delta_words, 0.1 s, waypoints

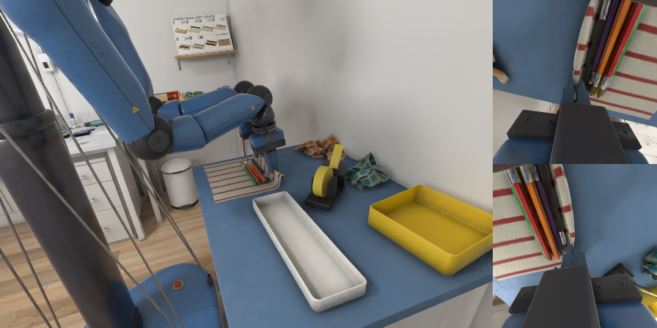R 50 354 712, 12 99 4, 95 -13 28, 4. L 9 355 851, 12 99 3, -95 13 -28, 8. Base. Camera 397, -4 42 91, 100 10 0

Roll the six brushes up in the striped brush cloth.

R left 15 up 10 near 5 tipaway 2 tipright 7 close 4 L left 15 up 10 near 5 tipaway 2 tipright 7 close 1 B500501500
